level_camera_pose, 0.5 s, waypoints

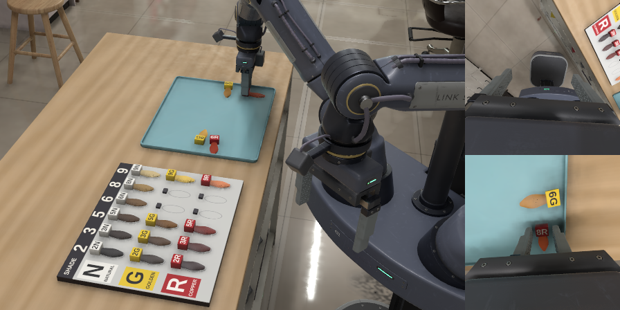R 70 880 1516, 0 100 0, 20 0 98, 36. L 163 595 656, 0 100 0, -59 0 81, 110. Camera 1748, 2 59 80, 100 -3 0
R517720629500600500520500598036 L541649414500600500441500581110

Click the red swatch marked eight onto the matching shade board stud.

R517721629500600500520500598000
